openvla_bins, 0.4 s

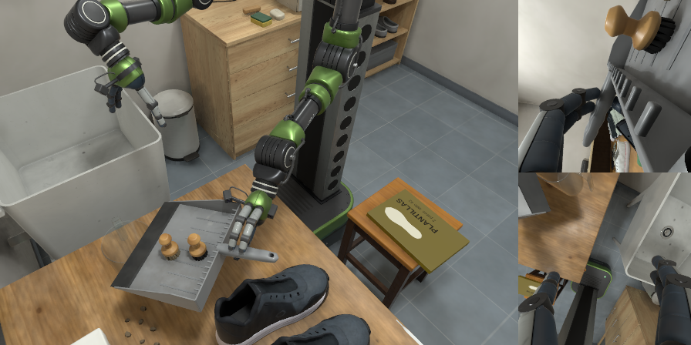R -306 -149 959, 0 68 73, -89 -33 31, 126, tips 0 -75 146, 12 74 147, -12 74 147. L -43 158 780, -34 69 -63, -5 66 75, 17, tips 0 17 143, 12 -14 144, -12 -20 146. Camera 918, 0 -68 -73

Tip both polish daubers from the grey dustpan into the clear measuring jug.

128 128 128 128 128 128 255 128 128 128 128 128 128 128 128 128 128 127 128 128 128 128 5 128 128 128 128 128 128 128 128 128
